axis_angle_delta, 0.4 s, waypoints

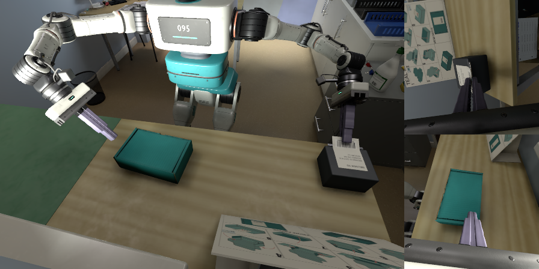R 560 -110 881, 1 58 -82, 100 -2 0, 0. L 339 599 828, 82 8 -57, -57 -6 -82, 5. Base. Camera 859 323 1335, -62 -25 -74, -31 95 -6

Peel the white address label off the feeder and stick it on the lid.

right position: 0.0 0.0 0.0
left position: -0.2 0.0 1.0; rotation: 0.95 -0.04 0.32 0.1; gripper: 0.0
base: 0.0 0.0 0.0
